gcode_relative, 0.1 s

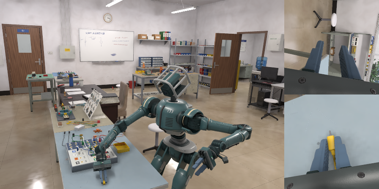R 654 24 15, 30 71 -63, 92 -38 0, 12. L 397 502 234, 93 1 -35, 34 -25 90, 30. Base. Camera 1229 1043 846, -63 -74 -23, -77 64 2

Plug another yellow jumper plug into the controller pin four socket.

T1 G91 G1 X0.0 Y0.0 Z0.0 A0.0 B0.0 C0.0 S0.0
